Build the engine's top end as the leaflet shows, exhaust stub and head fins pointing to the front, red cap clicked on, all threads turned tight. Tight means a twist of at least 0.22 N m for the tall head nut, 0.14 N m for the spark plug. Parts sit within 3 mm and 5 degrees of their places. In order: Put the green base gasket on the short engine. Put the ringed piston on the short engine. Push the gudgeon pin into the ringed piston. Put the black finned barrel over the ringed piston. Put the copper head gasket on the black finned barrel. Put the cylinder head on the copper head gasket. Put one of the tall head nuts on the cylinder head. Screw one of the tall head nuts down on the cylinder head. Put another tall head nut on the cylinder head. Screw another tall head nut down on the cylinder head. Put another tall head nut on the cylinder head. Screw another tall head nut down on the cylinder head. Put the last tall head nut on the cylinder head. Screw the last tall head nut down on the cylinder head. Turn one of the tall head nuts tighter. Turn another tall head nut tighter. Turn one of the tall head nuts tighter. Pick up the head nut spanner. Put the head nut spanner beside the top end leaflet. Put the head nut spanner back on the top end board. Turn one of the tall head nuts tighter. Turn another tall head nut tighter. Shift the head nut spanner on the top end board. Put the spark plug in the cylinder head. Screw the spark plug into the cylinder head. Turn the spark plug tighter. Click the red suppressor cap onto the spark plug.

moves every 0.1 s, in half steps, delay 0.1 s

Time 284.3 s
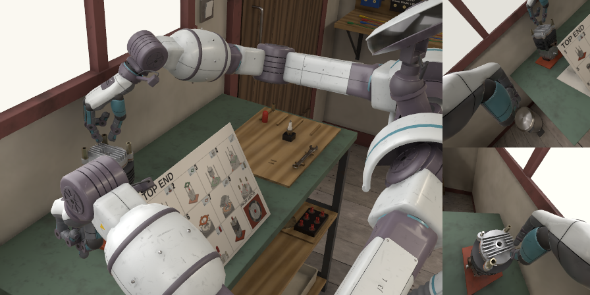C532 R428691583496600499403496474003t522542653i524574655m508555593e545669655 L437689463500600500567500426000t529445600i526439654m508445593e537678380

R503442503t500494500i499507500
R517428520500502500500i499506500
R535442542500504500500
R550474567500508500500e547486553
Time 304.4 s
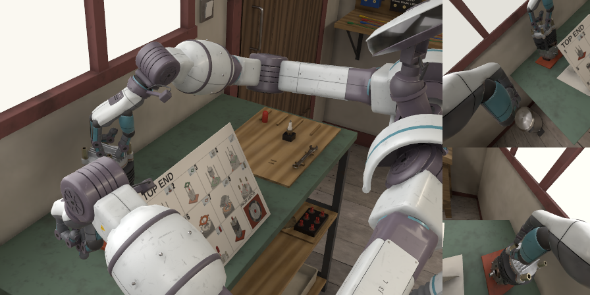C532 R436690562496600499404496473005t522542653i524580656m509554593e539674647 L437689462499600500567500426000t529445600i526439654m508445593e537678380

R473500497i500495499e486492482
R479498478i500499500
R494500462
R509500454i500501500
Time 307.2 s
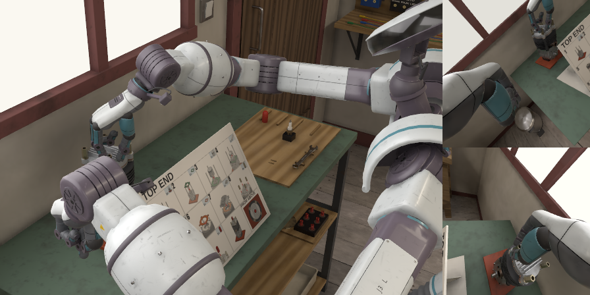C532 R437691558496600499404496474003t522541654i524575655m509554593e538674646 L437689463500600500567500426000t529445600i526439654m508445593e536678380

R477500541e506490511
R470500524
R473500497i500496499
R479498478i500499500
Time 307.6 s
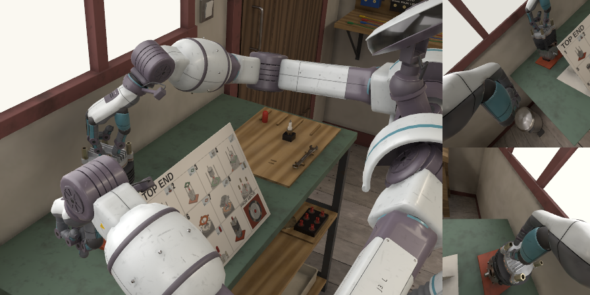C532 R434690564496600499404496474003t522541654i524575655m509554593e539673648 L437689463499600500567500426000t529445600i526439654m508445593e536678380

R494498462
R509500454i500501500
R522500463
R530502481t509508499
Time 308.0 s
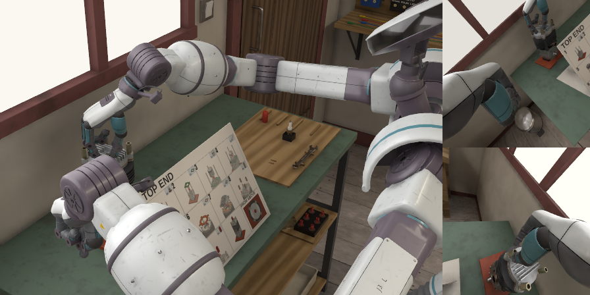C532 R433690558496600499404496474010t515534654i524575655m509554593e536672644 L437689463500600500567500426000t529445600i526439654m508445593e536678380

R527502503t507508498
R521502519t502502499
R505500537t499499500
R491502546e514496520
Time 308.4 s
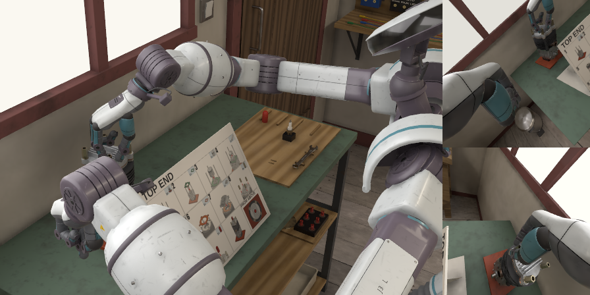C532 R438690558496600499404496474002t523543653i524576655m509554593e538674646 L437689462499600500567500426000t529445600i526439654m508445593e537678380

R477502541e506492511
R471502523i499493498e496492496
R473498497i500496499
R479498478i500499500
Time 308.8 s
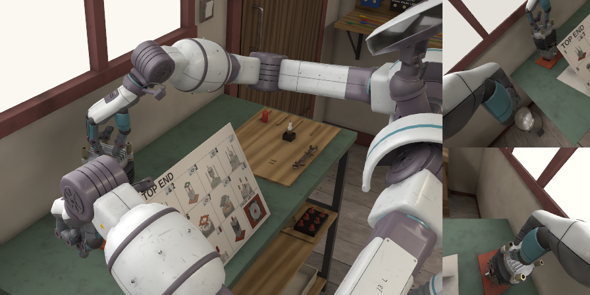C532 R433691564496600499404496474003t522541653i524575655m509554593e539673648 L437689463499600500567500426000t529445600i526439654m508445593e536678380

R494498462
R509500454
R522500463t505503500
R529502480t510507500
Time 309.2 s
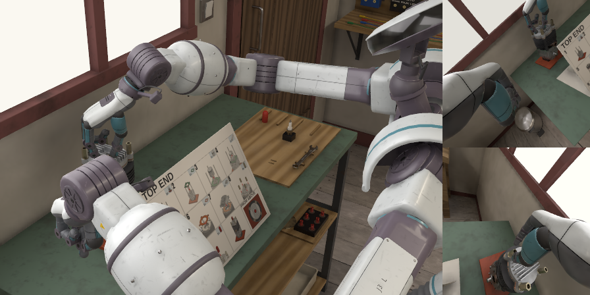C532 R433690558496600499404496474010t514534654i524575655m509554593e536672644 L437689463500600500567500426000t529445600i526439654m508445593e536678380

R527502503t507508499
R521502519t501503500
R506502538t499500500
R491502546
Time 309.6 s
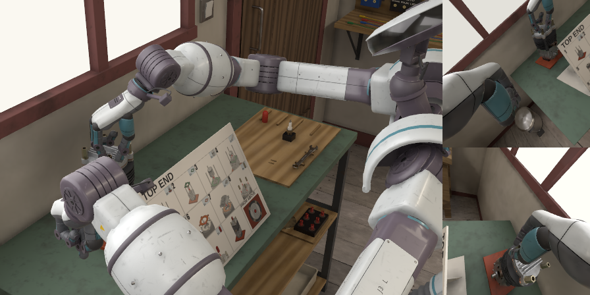C532 R437691558496600499404496474002t523543653i524575655m509554593e538674646 L437689462499600500567500426000t529445600i526439654m508445593e537678380

R477502541t499499500e506492511
R470500524
R473498497i500496499
R480498477i500499500
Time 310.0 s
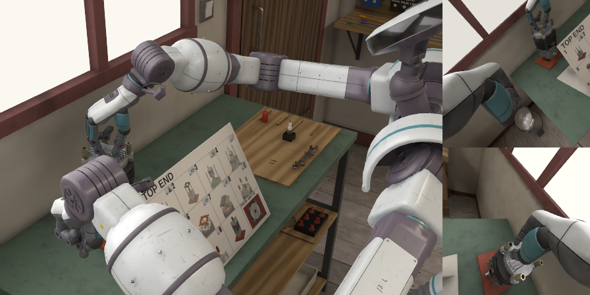C532 R433691564496600499404496474003t522542653i524575655m509554593e539673648 L437689463499600500567500426000t529445600i526439654m508445593e536678380

R495500461
R509500454i500501500
R522500463
R529500480t510507499
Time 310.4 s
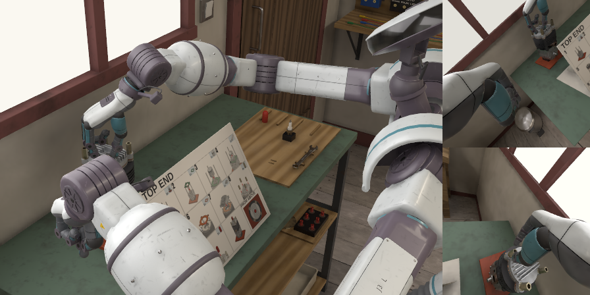C532 R433691558496600499404496474009t514535654i524575655m509554593e536672644 L437689463500600500567500426000t529445600i526439654m508445593e536678380

R527502503t507508498
R521502519t501502499
R506502538t499500500
R491500546t498498501e515494522
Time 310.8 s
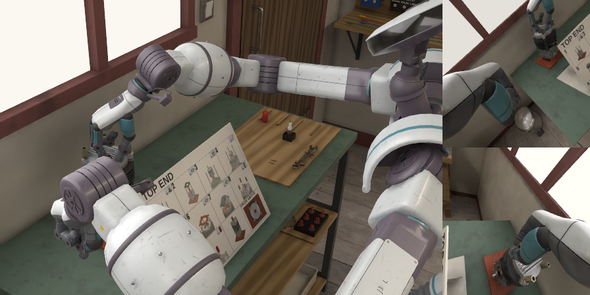C532 R438691558496600499404496474002t523543653i524576655m509554593e538674646 L437689462500600500567500426000t529445600i526439654m508445593e537678380

R477502541
R470502524i499493498
R473500497i500496499
R479496478i500499500
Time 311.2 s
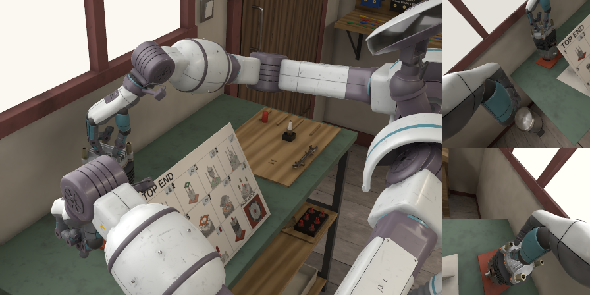C532 R433691564496600499404496474003t522541654i524575655m509554593e539673648 L437689463499600500567500426000t529445600i526439654m508445593e536678380

R494498462
R509500454
R522500463t505503499
R527502479t509507499
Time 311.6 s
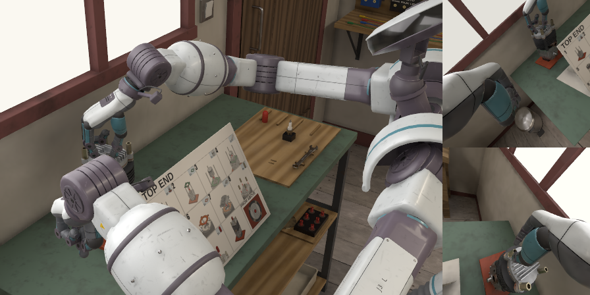C532 R433691558496600499404496474010t514534654i524575655m509554593e536672644 L437689463500600500567500426000t529445600i526439654m508445593e536678380

R519502493t507508498
Rt501502500
hold
Rt498499501
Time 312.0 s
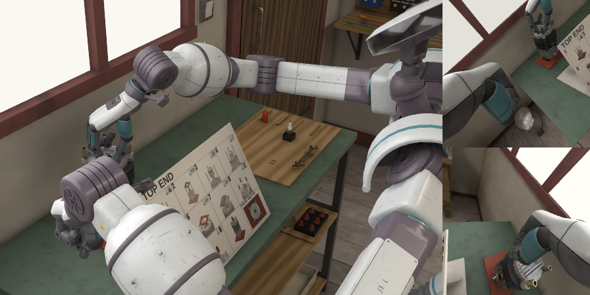C532 R436691556496600499404496474002t523542653i524575655m509554593e537673644 L437689463499600500567500426000t529445600i526439654m508445593e537678380

hold
hold
R509500508
R514502520
R505502537e517496526
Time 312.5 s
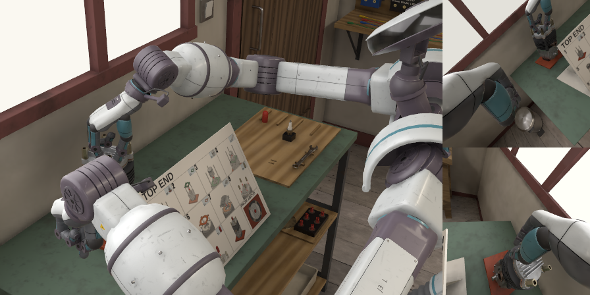C532 R436691556496600499404496474003t521541654i524575655m509554593e537674645 L437689463500600500567500426000t529445600i526439654m508445593e536678380

R492500544
R477500541
R470500524i500493498
R473500497
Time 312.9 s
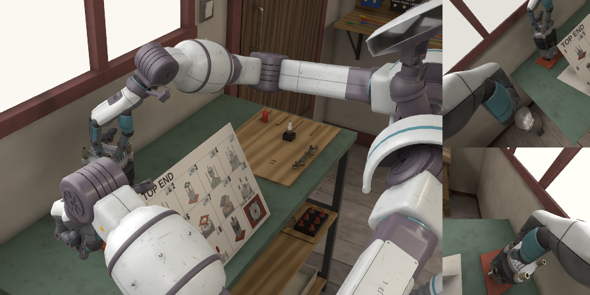C532 R435691563496600499404496473004t521541654i523578656m509554593e540673648 L437689462499600500567500426000t529445600i526439654m508445593e536678380

R479498478i500499500
R494498462
R507498453i500501501
R522500463t505503499
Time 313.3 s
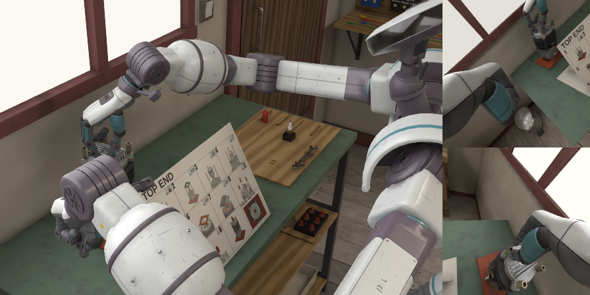C532 R431691561496600499404496474006t517538654i524574655m509554593e537672644 L437689463500600500567500426000t529445600i526439654m508445593e536678380

R530502481t510507499
R527502503t508508498
R521502519t502502499
R508502536t499500500e518494527
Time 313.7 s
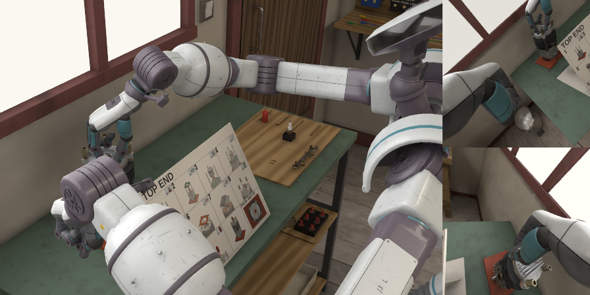C532 R436691556496600499404496474003t522541653i524575655m509554593e537674645 L437689463500600500567500426000t529445600i526439654m508445593e536678380

R491502546e515494522
R475500540i499498499
R469502523i499493497
R473500497i500496498
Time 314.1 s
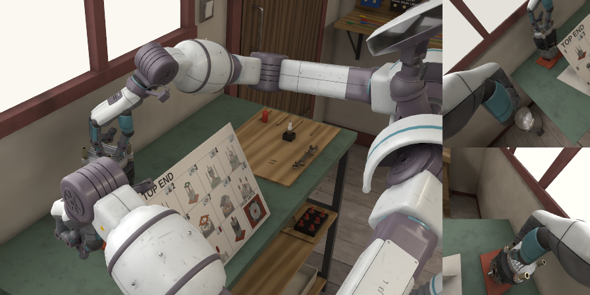C532 R435691563496600499404496473004t522541653i524578656m509554593e540673648 L437689462499600500567500426000t529445600i526439654m508445593e537678380

R480498480i500499500
R495498461i500501501
R510500453
R522500463
